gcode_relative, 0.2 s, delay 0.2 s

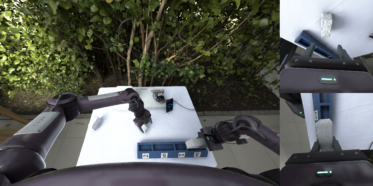R 274 -363 139, 0 13 -99, 100 7 1, 37. L 383 -49 114, -23 -32 -92, 73 -68 5, 77. Base. Camera 130 -3 804, 62 0 -78, 0 -100 0

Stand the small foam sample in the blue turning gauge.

T1 G91 G1 X-0.1 Y-4.4 Z-6.2 A-1.2 B0.1 C-0.6 S30.8
T2 G91 G1 X3.4 Y3.9 Z-3.3 A1.4 B-0.5 C0.2 S77.0
